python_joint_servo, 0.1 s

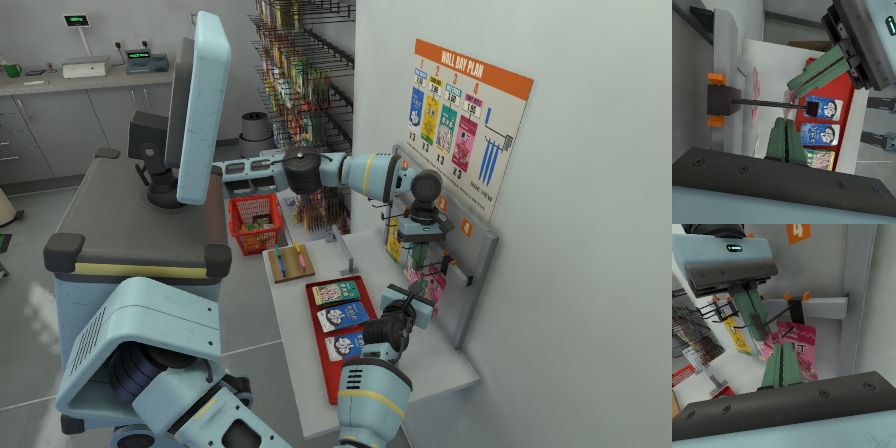R joints 64 44 -56 111 22 -25 -142, 588 -95 1033, 75 64 -17, 65 -76 1, 2. L joints 118 -7 -105 32 125 -85 120, 604 -39 1044, -12 -28 -95, -99 12 9, 2. Torso joints 463. Base. Camera 207 -622 1674, 24 77 -59, 96 -29 0
right.servo_j([1.121, 0.763, -0.984, 1.944, 0.392, -0.433, -2.481])
right.gripper.move(0.002)
left.servo_j([2.052, -0.124, -1.832, 0.551, 2.182, -1.480, 2.098])
left.gripper.move(0.002)
torso.move(0.463)
base.move(0.000, 0.000, 0.000)

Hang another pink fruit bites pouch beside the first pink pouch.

right.servo_j([1.124, 0.760, -0.987, 1.935, 0.392, -0.429, -2.482])
right.gripper.move(0.001)
left.servo_j([2.044, -0.141, -1.832, 0.511, 2.179, -1.490, 2.080])
left.gripper.move(0.000)
